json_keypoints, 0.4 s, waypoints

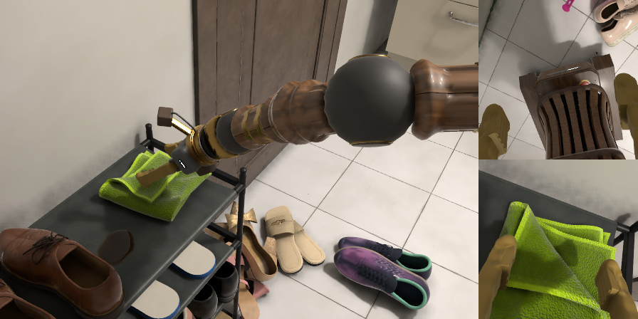R 553 -648 597, 60 -47 -65, -62 -79 0, 77. L 430 -16 660, 0 0 -100, 0 -100 0, 100. Camera 569 50 1203, -18 -74 -65, -98 20 4
{"right": {"points": [481.9, -591.4, 674.8, 583.5, -609.5, 596.6, 523.5, -686.0, 596.9]}, "left": {"points": [430.5, -16.1, 779.8, 430.1, -76.0, 659.8, 429.8, 44.0, 659.9]}}

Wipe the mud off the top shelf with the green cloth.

{"right": {"points": [490.5, -601.3, 640.9, 591.7, -620.7, 563.5, 533.4, -694.7, 563.1]}, "left": {"points": [430.3, -16.0, 779.7, 430.1, -75.9, 659.6, 429.8, 44.1, 659.7]}}
